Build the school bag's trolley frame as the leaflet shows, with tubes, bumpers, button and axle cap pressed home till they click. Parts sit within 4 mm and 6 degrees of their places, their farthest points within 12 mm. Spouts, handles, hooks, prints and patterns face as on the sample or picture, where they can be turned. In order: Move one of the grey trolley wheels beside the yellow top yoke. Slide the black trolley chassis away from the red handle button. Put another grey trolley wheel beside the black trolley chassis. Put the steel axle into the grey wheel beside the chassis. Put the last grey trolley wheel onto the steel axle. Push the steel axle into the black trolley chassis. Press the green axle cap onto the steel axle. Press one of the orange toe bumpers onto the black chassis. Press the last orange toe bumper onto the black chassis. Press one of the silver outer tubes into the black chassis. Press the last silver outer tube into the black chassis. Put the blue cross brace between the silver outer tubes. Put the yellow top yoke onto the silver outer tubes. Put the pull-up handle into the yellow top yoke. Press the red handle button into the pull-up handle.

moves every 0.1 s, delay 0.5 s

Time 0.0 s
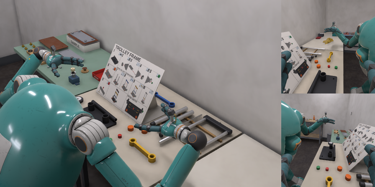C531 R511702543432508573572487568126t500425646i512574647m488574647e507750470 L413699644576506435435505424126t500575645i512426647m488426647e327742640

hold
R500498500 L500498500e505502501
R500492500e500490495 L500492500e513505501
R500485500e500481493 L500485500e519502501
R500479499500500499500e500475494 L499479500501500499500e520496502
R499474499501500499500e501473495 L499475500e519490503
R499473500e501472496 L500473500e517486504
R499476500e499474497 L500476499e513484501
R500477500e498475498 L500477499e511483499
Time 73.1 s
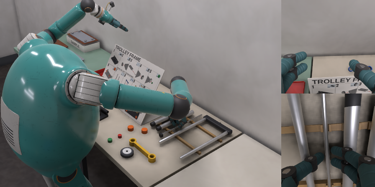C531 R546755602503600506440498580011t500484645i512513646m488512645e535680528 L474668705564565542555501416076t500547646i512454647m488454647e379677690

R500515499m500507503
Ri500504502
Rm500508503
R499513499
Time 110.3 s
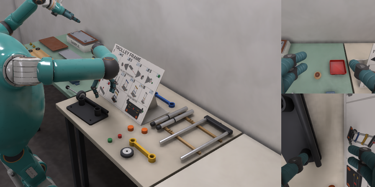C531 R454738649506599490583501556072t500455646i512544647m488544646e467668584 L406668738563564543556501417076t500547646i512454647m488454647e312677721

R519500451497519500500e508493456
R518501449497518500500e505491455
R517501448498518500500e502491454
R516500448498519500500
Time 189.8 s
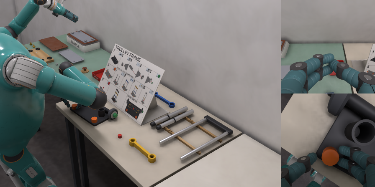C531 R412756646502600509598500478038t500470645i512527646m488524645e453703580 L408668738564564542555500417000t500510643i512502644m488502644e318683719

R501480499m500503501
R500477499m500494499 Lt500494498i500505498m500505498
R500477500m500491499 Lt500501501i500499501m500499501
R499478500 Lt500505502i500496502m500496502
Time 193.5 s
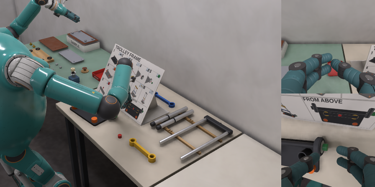C531 R477734618486597520573524436030t500476646i512523646m488523646e470685534 L411668736564564542555500417000t500514644i512499646m488499646e320683718

Lt500505502i500496502m500496502 B518465500
B517467500
B516469500
Lt500496499i500503499m500503499 B515472500
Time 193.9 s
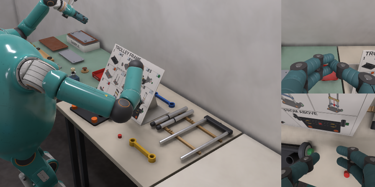C531 R490734612486597520573524436030t500476646i512523646m488523646e482685529 L424669731564564542555500417000t500509642i512503644m488502644e332683713

Lt500489496i500508496m500508496 B513476500
Lt500488494i500509495m500509495 B510481500
Lt500491495i500507496m500507496 B507486500
Lt500498499i500502499m500502499 B504492500
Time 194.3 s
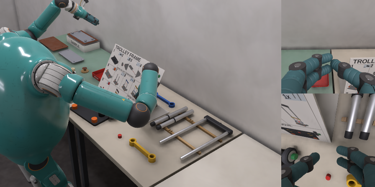C531 R506734605486597520573524436030t500476646i512523646m488523646e498685522 L440669724564564542555500417000t500513644i512499645m488499645e348683706

Lt500505502i500497502m500497502
Lt500505502i500496502m500496502
Li500497501
Lt500501500i500499500m500499500
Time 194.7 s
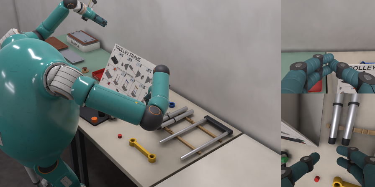C531 R516734601486597520573524436030t500476646i512523646m488523646e509685518 L451669720564565542555500417000t500509642i512502644m488502644e359683702

Lt500494498i500505498m500505498
Lt500488494i500509495m500509495
Lt500489495
Lt500493497i500506497m500506497
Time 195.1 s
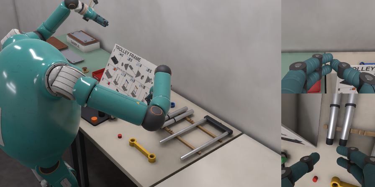C531 R517734601486597520573524436030t500476646i512523646m488523646e511685517 L451668719564564542555500417000t500513644i512500645m488500645e361683701

Lt500500501i500500501m500501500
Lt500505502i500496502m500496502
R504500502500501500500
R515501506500503501500
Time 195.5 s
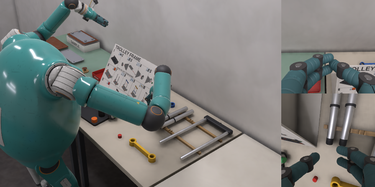C531 R517734600486597520573524436030t500476646i512523646m488523646e511685517 L452668719564564542555500417000t500509642i512502644m488502644e361683701

R527502511500505503500 Lt500497499i500502499m500502499
R535502515501507503500 Lt500491496i500507496m500507496
R540502516501509503500 Lt500488495i500509495m500509495
R541502517500509503500 Lt500492497i500507497m500506497
R538502516500508503500 Lt500499500i500501500m500501500
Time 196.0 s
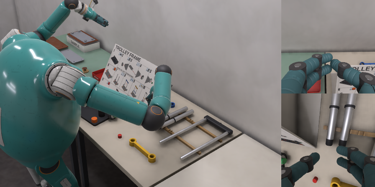C531 R519734601486597521572524435030t500476646i512523646m488523646e512685517 L452668719564564542555500417000t500513644i512499645m488499645e361683701

R531501513500506502500 Lt500505502i500497502m500497502
R522501509500505501500
R510501504
Lt500498499i500502499m500502499
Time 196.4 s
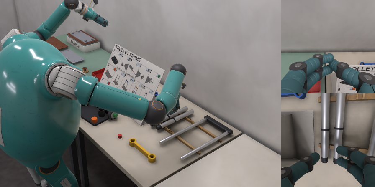C531 R535735608483596523562529427030t500476646i512523646m488523646e513685526 L452668719564564542555500417000t500509642i512502644m488502644e361683701

Lt500491496i500506496m500507496
Lt500488494i500509495m500509495
R500504501 Lt500491496i500506497m500506497
R499515503500499500500 Lt500499500i500501500m500501500
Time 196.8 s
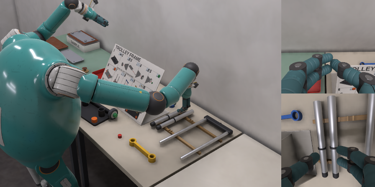C531 R547735613482595525555531422030t500476646i512523646m488523646e514683538 L452669719564564542555500417000t500513644i512500645m488500645e361683701

R498525505 Lt500505502i500496502m500496502
R498531506500499500500
R499530505500498500500
R499524503 Lt500497499i500502499m500502499
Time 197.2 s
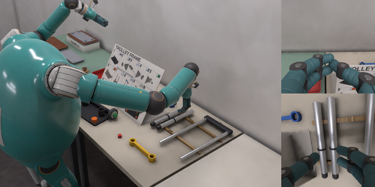C531 R547735613482595525555531422030t500476646i512523646m488523646e514683539 L452668719564564542555500417000t500509642i512502644m488502644e361683701

R499518501 Lt500491496i500507496m500507496
R500515500 Lt500488494i500509495m500509495
R500512500 Lt500492497i500506497m500506497
Lt500499500i500501500m500501500
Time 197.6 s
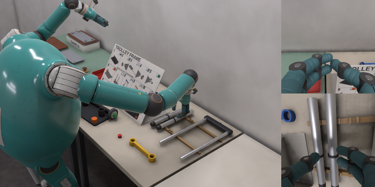C531 R546747615482595525556531423030t500476646i512523646m488523646e512687542 L452669719564564542555500417000t500513644i512499645m488499645e361683701

Lt500505502i500496502m500496502
R500500500 Li500497502m500497502
hold
R501500500t500505500i500495500m500495500 Lt500498499i500502499m500502499
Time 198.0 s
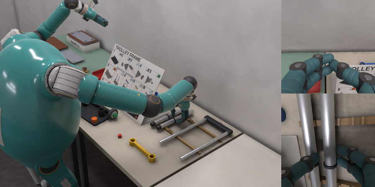C531 R546754616481595525557531424029t500476646i512523646m488523646e510690545 L452668719564564542555500417000t500509642i512502643m488502644e361683701

R502499500 Lt500491496i500507496m500507496
R502498501t500505500 Lt500488495i500509495m500509495
Rt500505500i500495500m500495500
R501500500t500505500i500495500m500495500 Lt500496499i500503499m500503499
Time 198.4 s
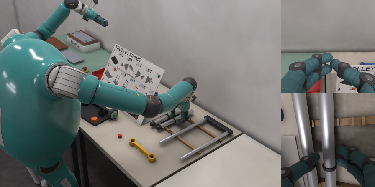C531 R546755616482595525557531423030t500476646i512523646m488523646e510691545 L452668719564564542555500417000t500513644i512499645m488499645e361683701

Rt500502500i500499500m500499500 Lt500503501i500498501m500498501
R500500500t500510495i500493497m500494497 Lt500505502i500497502m500497502
Rt500518492i500488495m500488495
Rt500521489i500484493m500484493 Lt500502501
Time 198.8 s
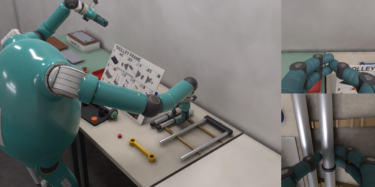C531 R547755616482595525556531423021t500481646i512519647m488519646e510690545 L452668719564564542555500417000t500509642i512502644m488502644e361683701

Rt500520491 Lt500494498i500504498m500504498
Rt500520491i500484494m500484494 Lt500488495i500509495m500509495
R500497500
R500489500 Lt500493497i500506497m500506497
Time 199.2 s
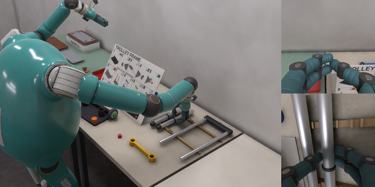C531 R547755616482595525557531423017t500483645i512517647m488518646e510690546 L452669719564564542555500417000t500512644i512500645m488500645e361683701

R500481500 Lt500500499i500501500m500501500
R499476499501500500500 Lt500505502i500497502m500497502
R494473497504498499500e506492481 Lm500497501
R486468493508495498500e505494466
R480464490512493498500 Lt500498499i500501499m500501499
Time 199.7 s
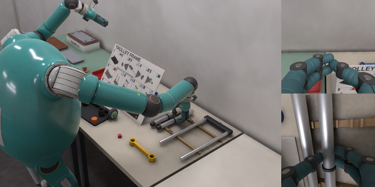C531 R547755616482595525557531423016t500484645i512517646m488517646e510690545 L452669719564564542555500417000t500509643i512502644m488502644e361683701

R476462488514491498500 Lt500491496i500506496m500507497
R475462487514490497500 Lt500488494i500509495m500509495
R474462487515490497500 Li500507496
R474462487515490497500 Lt500496499i500503499m500503499
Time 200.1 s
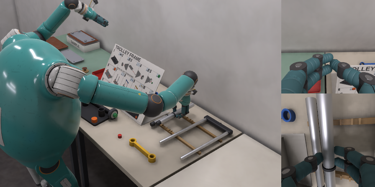C531 R546745615482595527558532425016t500484645i512517646m488517646e512687540 L452668719564564542555500417000t500512644i512500645m488500645e361683701

R474462488515491497500 Lt500503501i500498501m500497501
R474465490515491498500 Lt500505502i500496502m500496502
R473470494515490497500
R472475499515490497500 Lt500502501i500499501m500499501
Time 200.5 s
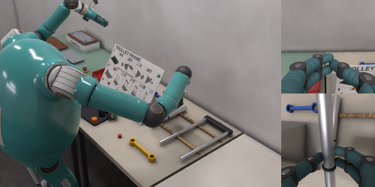C531 R536728611482589542568542440016t500484645i512517646m488517646e512686521 L452669719564564542555500417000t500510643i512502644m488502644e361683701

R470482505515490497500 Lt500494498i500504498m500504498
R468489511515490497500 Lt500488495i500509495m500509495
R466495517514490497500
R465499520514490496500 Lt500493497i500506497m500506497
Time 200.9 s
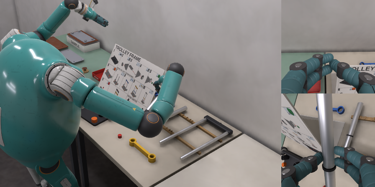C531 R524712606480578559578550461016t500484645i512517646m488517646e508685506 L452668719564564542555500417000t500511643i512501645m488500645e361683701

R464503523515490496500 Lt500500499i500501500m500501500
R464504524515490497500 Lt500505502i500497502m500497502
R464504524515490497500
R465505523515491496500
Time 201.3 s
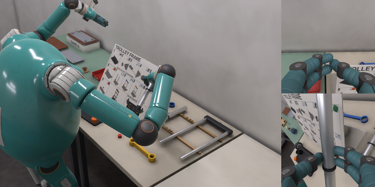C531 R510703608473565572585551485016t500484645i512517646m488517646e504690500 L452669719564564542555500417000t500510643i512501644m488501644e361683701

R464505523514491496500 Lt500498499i500501499m500501499
R463505523514490496500 Lt500491496i500506496m500506496
R462506522514490496500 Lt500488494i500509495m500509495
R462508522515490496500 Lm500507496
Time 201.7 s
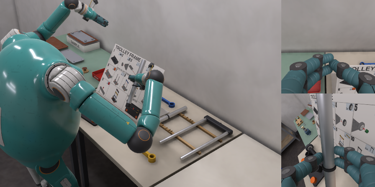C531 R494704618465549580588547510016t500484645i512517646m488517646e499701504 L452669719564564542555500417000t500511643i512501645m488501644e361683701

R462508522515491496500 Lt500496499i500503499m500503499
R461509521514490496500 Lt500503501i500498501m500498501
R461509521514490496500 Lt500505502i500496502m500496502
R461509521515490496500
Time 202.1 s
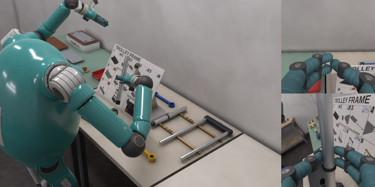C531 R478705628455533583587537532016t500484645i512517646m488517646e493712511 L452668719564564542555500417000t500511643i512501645m488501644e361683701

R462508521514491496500 Li500498501m500498501
R464508520513491497500 Lt500497499i500502499m500502499
R470506516511492497500 Lt500491496i500507496m500507496
R479504511508495498500 Lt500488494i500509495m500509495
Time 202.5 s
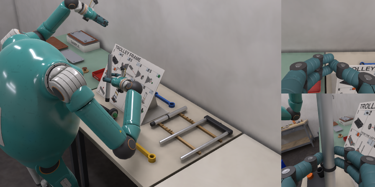C531 R461709638445518581583523551016t500484645i512517646m488517646e484722521 L452668719564564542555500417000t500510643i512502644m488502644e361683701

R491502505 Lt500490495
Lt500496499i500503499m500503499
R501500499500500499500 Lt500503502i500498502m500498502
Rt500519492i500483494 Lt500505502i500496502m500497502
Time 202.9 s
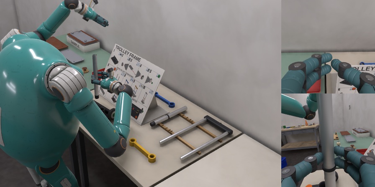C531 R444712647434503575575506566016t500484645i512517646m488517646e473729532 L452668719564564542555500417000t500513644i512499645m488499645e361683701

R496500501 Li500497501
R486500503 Lt500502500i500499500m500499500
R477502504 Lt500494498i500505498m500504498
R475505504 Lt500488495i500509496m500509496
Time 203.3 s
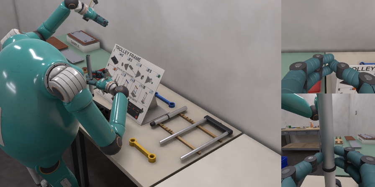C531 R438713650431499572572500569016t500484645i512517646m488517646e470731536 L452668719564564542555500417000t500509642i512502644m488502643e361683701

R480509503 Li500509496m500508496
R491512501 Lt500493497i500506497m500506497
R498512500 Lt500499500i500500499m500500499
R500509500 Lt500505502i500496502m500496502
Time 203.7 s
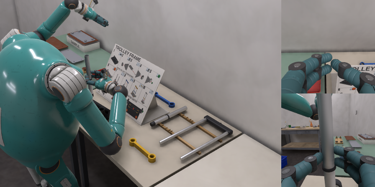C531 R436714650431500572572500569016t500484645i512516646m488517646e469731537 L452669719564564542555500417000t500514644i512499645m488499645e361683701

R500508500
R500508500 Li500498501
R500506500 Lt500498499i500502499m500502499
Lt500491496i500507496m500507496
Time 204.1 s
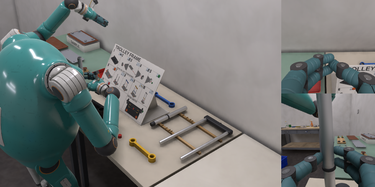C531 R428717651431500572572500569016t500484645i512516646m488517646e464733537 L452669719564564542555500417000t500509643i512502644m488502644e361683701

Lt500488494i500509495m500509495
hold
Lt500496499i500503499m500503499
R500502500 Lt500503501i500498501m500498501
